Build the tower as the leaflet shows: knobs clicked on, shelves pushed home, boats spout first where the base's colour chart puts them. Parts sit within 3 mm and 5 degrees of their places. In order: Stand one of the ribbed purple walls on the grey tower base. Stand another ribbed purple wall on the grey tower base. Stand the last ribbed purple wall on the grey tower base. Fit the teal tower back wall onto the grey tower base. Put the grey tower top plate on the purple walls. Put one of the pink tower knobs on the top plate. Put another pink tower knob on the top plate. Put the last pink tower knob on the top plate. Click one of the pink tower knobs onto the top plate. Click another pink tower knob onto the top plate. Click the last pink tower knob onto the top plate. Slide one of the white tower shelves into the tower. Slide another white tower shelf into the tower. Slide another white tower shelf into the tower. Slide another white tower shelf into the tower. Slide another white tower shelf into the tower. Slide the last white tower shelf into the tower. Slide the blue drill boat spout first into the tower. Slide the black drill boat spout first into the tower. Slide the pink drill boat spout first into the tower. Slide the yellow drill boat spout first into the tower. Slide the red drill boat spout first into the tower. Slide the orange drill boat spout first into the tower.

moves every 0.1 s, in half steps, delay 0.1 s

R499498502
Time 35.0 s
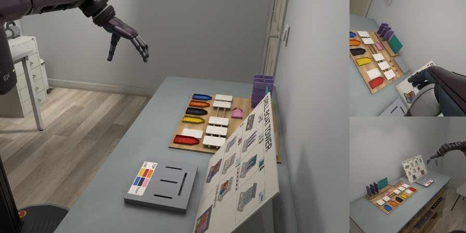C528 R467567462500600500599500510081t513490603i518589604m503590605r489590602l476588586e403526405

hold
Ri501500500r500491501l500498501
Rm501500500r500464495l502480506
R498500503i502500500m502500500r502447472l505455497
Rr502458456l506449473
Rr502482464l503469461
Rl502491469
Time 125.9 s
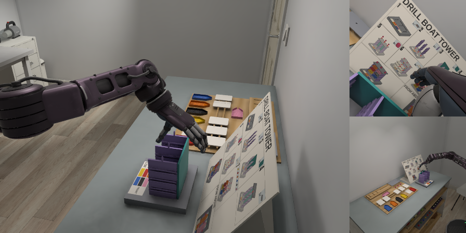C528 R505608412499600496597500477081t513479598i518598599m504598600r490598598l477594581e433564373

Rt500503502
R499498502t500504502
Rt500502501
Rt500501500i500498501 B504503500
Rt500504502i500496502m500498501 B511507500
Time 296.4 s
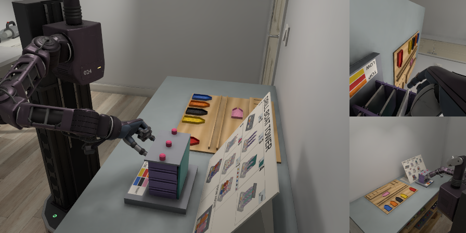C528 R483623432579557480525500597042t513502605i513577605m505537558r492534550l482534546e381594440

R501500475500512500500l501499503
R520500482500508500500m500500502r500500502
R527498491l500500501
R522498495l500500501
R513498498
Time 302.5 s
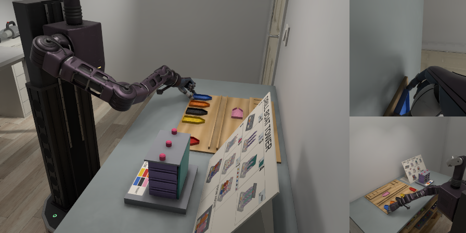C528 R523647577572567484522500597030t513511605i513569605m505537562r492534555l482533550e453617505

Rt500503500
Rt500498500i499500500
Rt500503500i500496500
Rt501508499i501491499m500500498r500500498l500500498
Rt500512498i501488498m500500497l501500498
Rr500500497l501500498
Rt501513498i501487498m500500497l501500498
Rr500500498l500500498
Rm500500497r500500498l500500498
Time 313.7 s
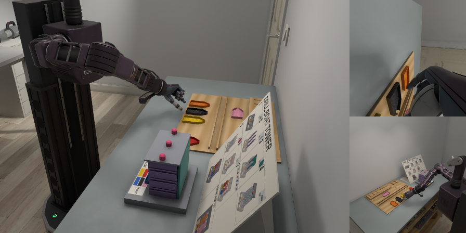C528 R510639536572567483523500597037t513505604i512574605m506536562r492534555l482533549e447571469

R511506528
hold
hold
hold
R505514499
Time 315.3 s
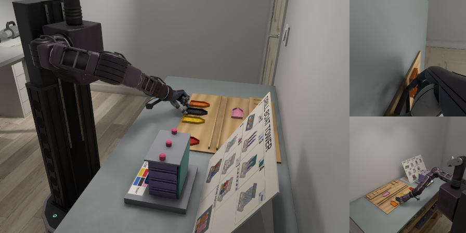C528 R515647540572567483523500597030t513510604i512569605m506536562r492534555l482533549e452580475

Rt500503500
Rt500507499i501493499m500500499r500500499l500500499
Rt501512499i502488499m500500497r500500497l500500498
hold
Rt501513498i501487498m500500497l500500498
Rm500500497r500500498l501500498
Rr500500498
Rm500500497r500500498l500500498
hold
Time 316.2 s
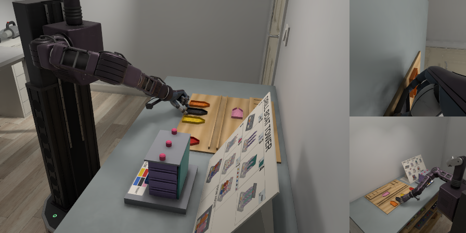C528 R515647540572567483523500597026t513512604i513566605m506537557r492534551l483533546e452580475

Rm500500498r500500498l500500498
R500496500
R496480495m500501498r500501498l500501499
R490462482
R479458454
R468464426499500497500
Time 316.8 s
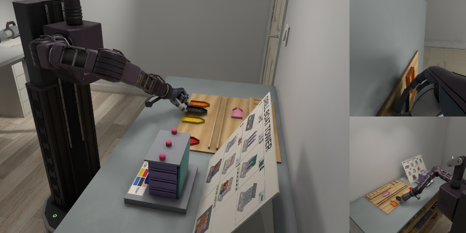C528 R514643538572567483523500597027t513512604i513566605m506537553r492535548l482534543e451577473

R457472406r499501499l500501499
R453482401e422480424
R457490413e426486436
R466494430e438494453
R471496440498500499500e442496460
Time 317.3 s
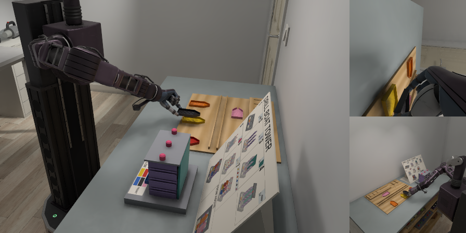C528 R504637516573566483523500597027t513512604i513566605m506538553r491536547l482535543e434571456

R470498442e444498466
R459496428499498497500e424496459
R448496412e405500456
R443494402
R441494401
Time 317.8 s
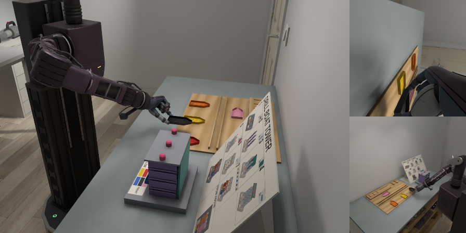C528 R494636497574565484522500598027t513512604i513566605m506538553r491536547l482535543e415570445

R441492401499500497500
R440492402
R438490401
R442488404498500499500
R445486406e414516503
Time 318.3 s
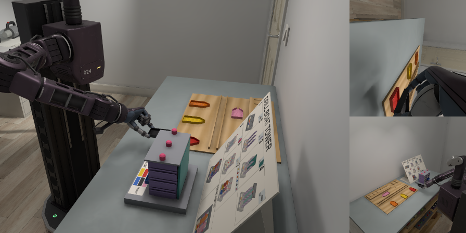C528 R478634470576564484522499598027t513512604i513566605m506538553r491536547l482535543e387570439

R451486411e421526506
R460490427500500500500e445528506
R473492441e466520505
R477490437e472520504
R476488424498502499500e479516504
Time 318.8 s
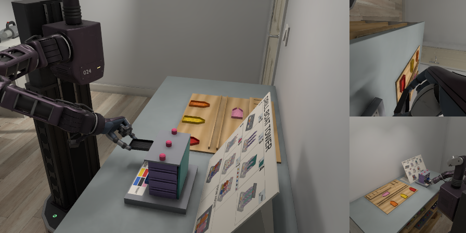C528 R467631449576563484521499598027t513512604i513566605m506538553r491536547l482535543e370576440

R475488410e495506501
R481488404499500497500
R490490417
R496494441
R502496471498500499500
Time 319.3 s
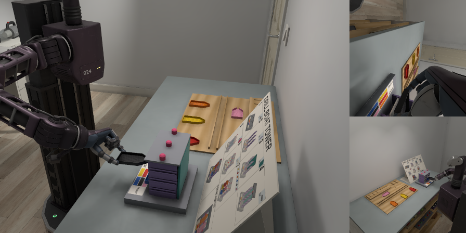C528 R461628426577562484521499598027t513512604i513566605m506538553r491536547l482535543e370578440

R501498491
hold
hold
R514498499501502503500
R528500496502502504500
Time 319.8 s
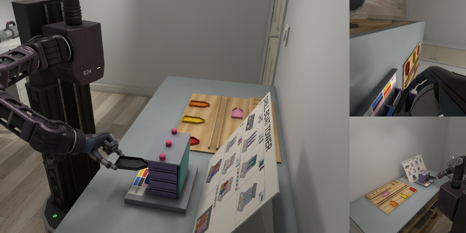C528 R462628422577561484521499598027t513512604i513566605m506538553r491536547l482535543e372578440

R542500493
R550500491
R556500489
R556500489
R547500491499502502500
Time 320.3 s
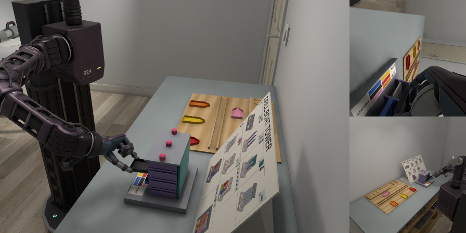C528 R474629419576563484522498598027t513512604i513566605m506538553r491536547l482535543e384578438

R539500493
R529500494501500503500
R523500497t501510499i501491499
R513500498t500503500i500497500
R504500500t500499500i500501500
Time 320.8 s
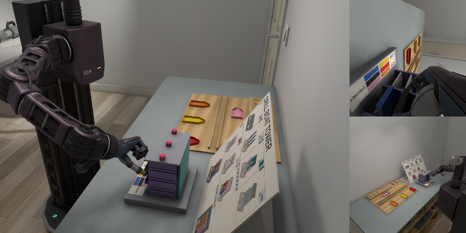C528 R482629417575564484522498598027t513512604i513566605m506538553r491536547l482535543e396580439

Rt500497500i500503500
Rt500496500i500504500
hold
Rm500499503r500499502l500499501
Rm500500505r500499503l500498505
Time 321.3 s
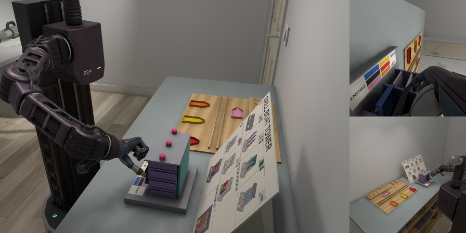C528 R483629417575564484522498598034t513508605i513570605m506538553r491536547l482535543e397580439

Rt500501500m500500505l500499503
Rt500501500m500500505r500499505l501498503
Rm500499504l501499503
Rm500500503r500499504
Rr500500502
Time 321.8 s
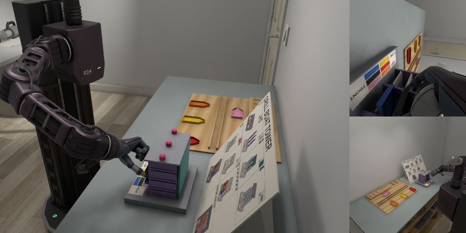C528 R483629417575564484522498598033t513508605i512571605m506536561r491534554l482532548e397580439

R495498504m500500501l500500501
R479496508r500500501
R463494510500502500500l500500501
R459498513503510502500
R465506511505518503500t500496500i500503500e452488499
R471516508507522504500
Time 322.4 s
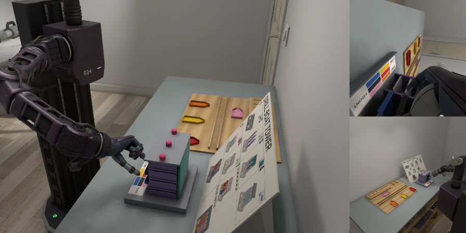C528 R477629418574565483525498597033t513508605i512571605m506537562r491534555l482532550e389579438

R479518508508522502500t500497500i500503500
R484516507508520502500
R486514503508518502500
R486518503507520504500
R485522505507522504500
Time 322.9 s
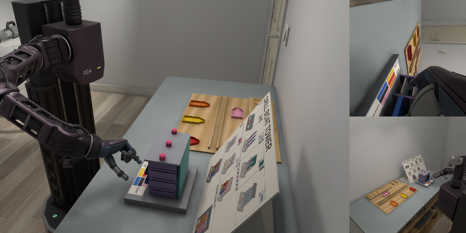C528 R471633419568568474542492590038t513505605i512574606m506537562r491534555l482532550e380578439

R487520506508520502500
R491514504506516501500
R495508504503508502500
hold
hold
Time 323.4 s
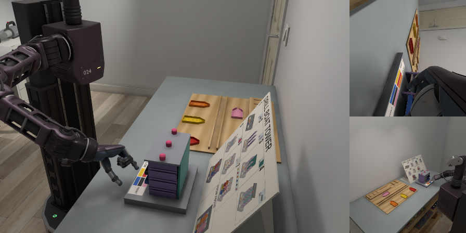C528 R468638420562571468556489582038t513505605i512574606m506537562r491534555l482532550e376579439

hold
B500502501
B498510505
B496520511
B494531518
B493540523
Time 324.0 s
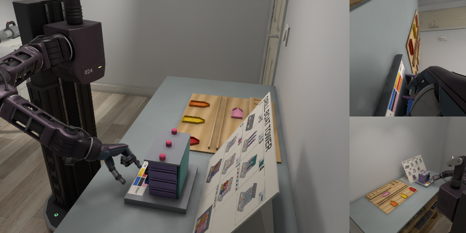C528 R471638424563572469554488583038t513505605i512574606m506537562r491534555l482532550e379579443

B491549527
B490556531
B488561535
B487565537
B487566537
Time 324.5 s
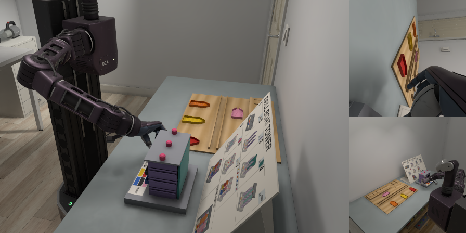C528 R495638459565572476545489588038t513505605i512574606m506537562r491534555l482532550e401579467

B487567538
B487566537
B487562535
B489557532
B490551529
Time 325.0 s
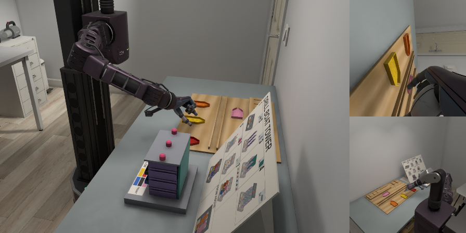C528 R520638508568572485533489594038t513505605i512574606m506537562r491534555l482532550e426579503

B492543525
B494533519
B496525514
B498514508
hold
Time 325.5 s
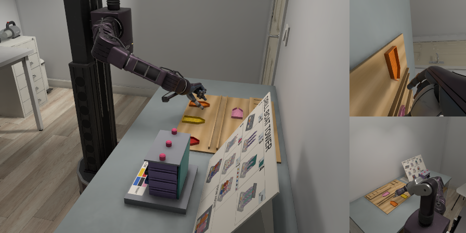C528 R532638539569572490525489596038t513505605i512574606m506537562r491534555l482532550e438579526

hold
hold
hold
hold
hold
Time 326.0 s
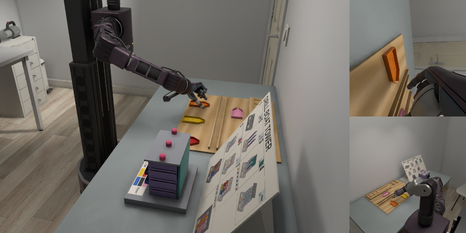C528 R532638540569572491524489596038t513505605i512574606m506537562r491534555l482532550e439579527

hold
hold
R500498500502510501500
R504498498503520502500
R505496496504530505500
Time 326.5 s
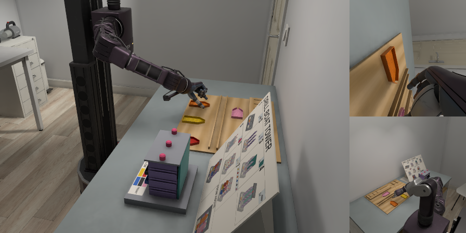C528 R532638540568572488529488595038t513505605i512574606m506537562r491534555l482532550e439579527

R506496494504536505500
R504496493505538503500
R506498494505538503500
R506496494504530505500
R505496496502524504500
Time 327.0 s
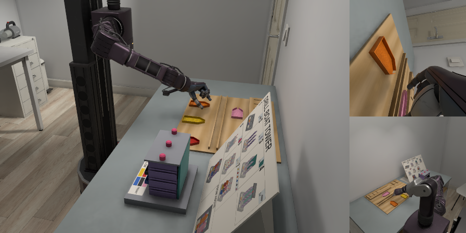C528 R534638537559575471557486581038t513505605i512574606m506537562r491534555l482532550e438575527

R504498498503522502500
R504498498503526502500
R506496494505532503500
R507496493504536505500
R508498491506538506500
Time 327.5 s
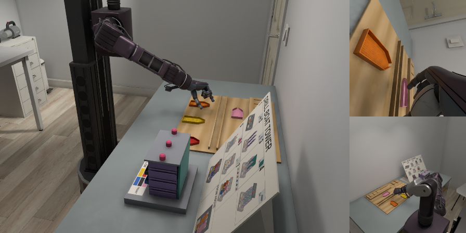C528 R535637535549578461576485564038t513505605i512574606m506537562r491534555l482532550e441569529

R510498492506538506500e516498505
R519498495507536507500e530502509
R532500498510534506500e543500514
R547502500514534508500e557504521
R557502502515534509500e563504527
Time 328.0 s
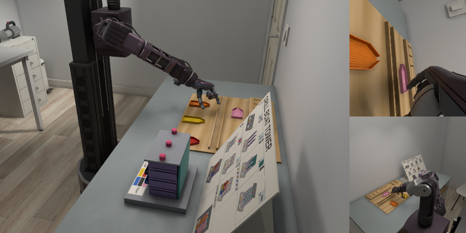C528 R540638533530584454593486535038t513505605i512574606m506537562r491534555l482532550e449567531

R556502504516532508500e564506530
R552502503515528507500e558506531
R538500502511522505500e544508524
R531498503510518503500e534508521
R537500501511522505500e540512527
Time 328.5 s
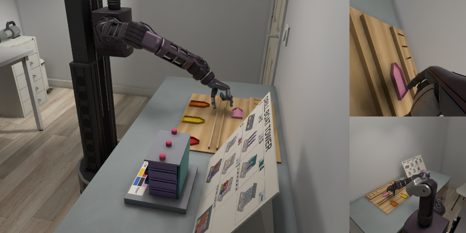C528 R552639533512591461599490509038t513505605i512574606m506537562r491534555l482532550e464569539

R548502501514526508500e553524537
R555502503515530509500e557532544
R555502503515530507500e559538550
R543502503513526506500
R529502502510518503500
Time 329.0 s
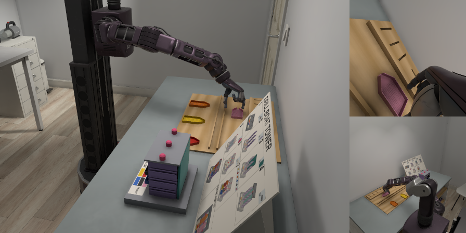C528 R565640534497596472599498484038t513505605i512574606m506537562r491534555l482532550e478575549

R515498502503510502500
hold
hold
hold
R499516502
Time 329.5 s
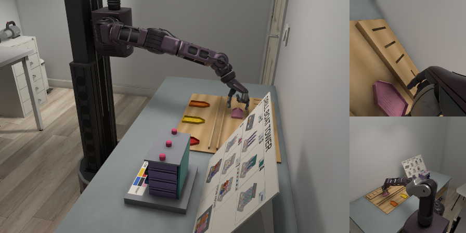C528 R567640534494597475597500478038t513505605i512574606m506537562r491534555l482532550e483579555

R499532502
R499532502
R499522502
R499510502
hold
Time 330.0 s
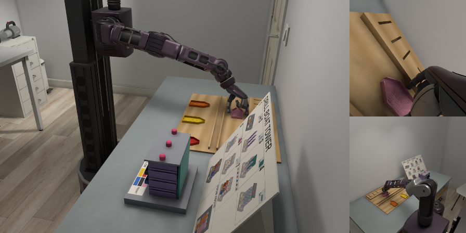C528 R568647534494597475597500478038t513505605i512574606m506537562r491534555l482532550e484583556

hold
Rt500505500i500495500
Ri500490500
Ri500496500
Rt500504500i500496500
Ri500497500
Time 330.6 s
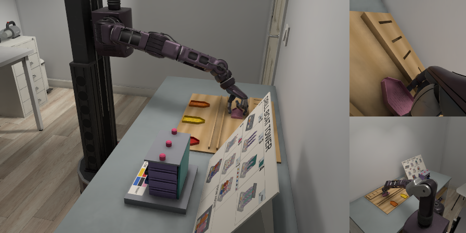C528 R568647534494597475597500478030t513510605i512568606m506537562r491534555l482532550e484583556

Rt500504500
Rt500502500
Rt500506499i501493499m500500499r500500499l501501499
Rt501511499i502488498m500500497r500500497l501500498
Rt501512499l501500498
Rt501513498i501487498m500500497l501500498
Rm500500497r500500498l501500498
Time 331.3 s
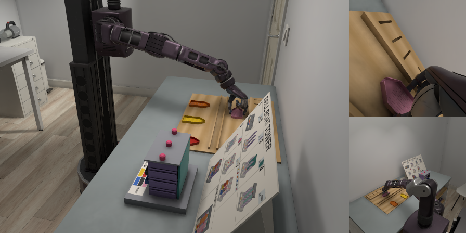C528 R568647534494597475597500478027t513511605i513565605m506537559r492534553l482533548e484583556

Rr500500498l500500498
Rm500500497r500500498l500500498
hold
Rm500500498r500500498l500501498
hold
R497496501m500501498r500501498
R494480499500502500500
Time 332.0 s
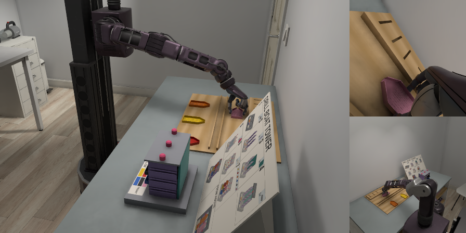C528 R568647534494597475597500478027t513511604i513565605m506537554r492533549l482534544e484583556

R487464494501504498500
R466466479501514498500
R443484463500524500500
R427494451499530502500r500501499l500501499
R419496444500532500500
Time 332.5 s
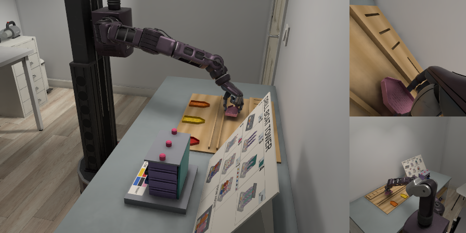C528 R559642528491597476594500466027t513511604i513565605m506538553r492534548l482534544e478577549

R418498443500534500500
R418498443500534500500
R419498444499534502500
R418500443499534502500e440510464
R419498444500534500500r499501499e441514466
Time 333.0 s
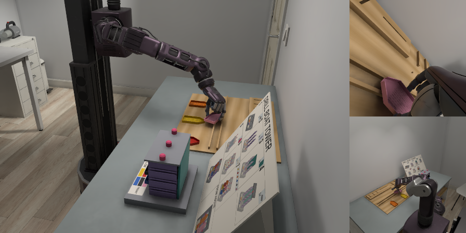C528 R538641512485597479580500439027t513511604i513565605m506538553r492535548l482535543e464574538

R418498443500534500500
R419498444500534500500
R419498444501534503500
R419498444501534503500
R418498443500534500500
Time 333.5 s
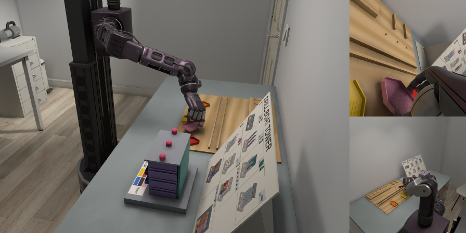C528 R517641497479597485557500418027t513511604i513565605m506538553r491536547l482535543e450576530

R419498444500534500500
R419498444499534502500
R421498445499534502500e469500493
R421498445500534500500e469502493
R421498445498534499500e471504494
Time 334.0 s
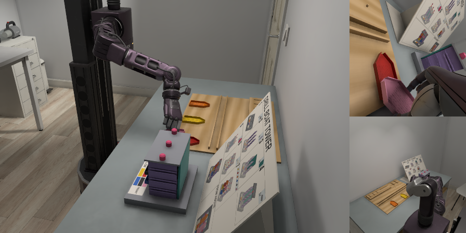C528 R496641482475597493530500404027t513511604i513565605m506538553r491536547l482535543e438577527

R419500444499534502500e473504498
R419498444499534502500
R419498444500534500500
R419498444500534500500
R421498445499534502500
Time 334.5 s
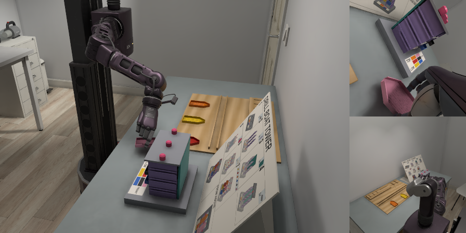C528 R476641467475597501499500400027t513511604i513565605m506538553r491536547l482535543e432578526

R431500451497530501500
R444504461498524499500
R463514475500516500500
R482524491
R496530500
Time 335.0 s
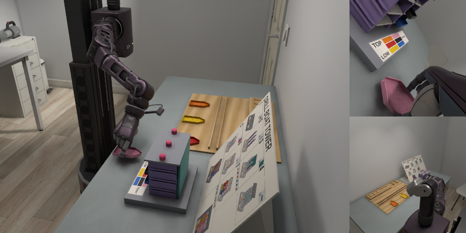C528 R461644456475597506477501403027t513511604i513565605m506538553r491536547l482535543e433581526

R499530502t500510499i501491499
R501518503t500503500i500497500
Rt500499500i500501500
Rt500497500i500503500
Rt500495500i500505500
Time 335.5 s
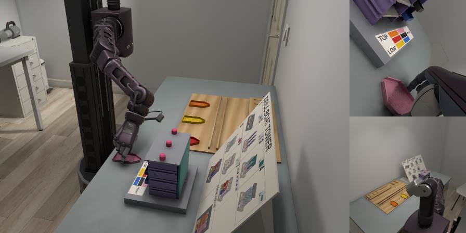C528 R461649456475597506477500403030t513510604i512567605m506538553r491536547l482535543e436584527

Rt500493500i500508500m500499504r500500503l500500502
Rt500496500i500508500m500499506r500499503l500499503
Ri500504500m500499506r500498506l501498505
R498496503m500500505r500499503
R498486503i500499500r500500503l500500502
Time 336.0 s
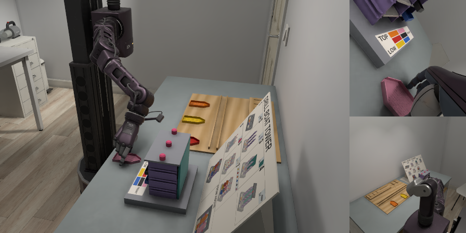C528 R461649456475597506478500403039t513504604i512575605m506536559r491534552l482533547e436584527

R501474503m500500502l500500501
R501468503r500500502l500500501
R500472504l500500501
R498484503l501500501
Rr500500501
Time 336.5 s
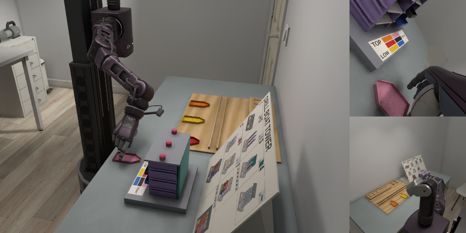C528 R461643456475597506478500403039t513504604i512575605m506536562r491534554l482533549e434582526

hold
Rl500500501
R500496504t500501500i500499500
R505490510502494501500t500506500i501494500r500500499l500500499
R512482514506488501500t500501500i500499500r500499500l501500500
R521472522510480503500i500501500
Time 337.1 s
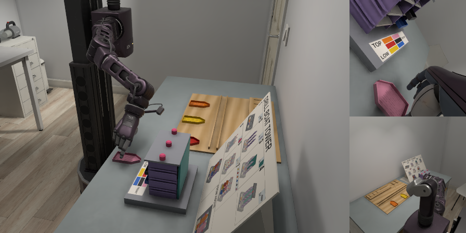C528 R462642457474596506480501402034t513507604i513571605m506536562r491534555l482533550e433581526

R526468527514474504500l500500501
R529466534516470505500e493482500
R532468536516468505500e493482500
R533472539516466505500e493486500
R531478538517466503500
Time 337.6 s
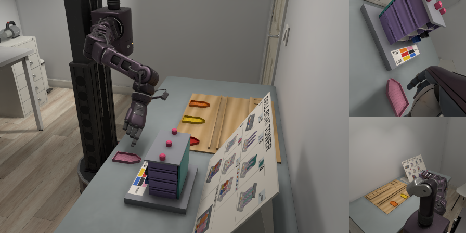C528 R469634464468594511505513401037t513505604i512573605m506536562r491533555l482533550e430577526

R528486538517466503500
R528492538516466505500
R529496541514464504500
R529498541513464501500
R528498543513464501500
